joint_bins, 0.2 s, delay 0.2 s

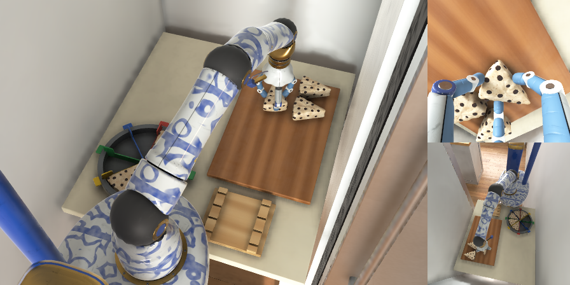R joints 16 62 6 60 -7 58 -28, 651 -136 49, -1 0 -100, 95 32 -1, 51, tips 0 -34 146, 29 17 146, -29 16 146. Torso joints 574. Base. Camera -296 -298 1167, 54 21 -82, 32 -95 -3

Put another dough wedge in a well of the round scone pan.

123 107 126 155 131 121 145 65 128 128 128 128 128 128 128 128 128 128 128 128 128
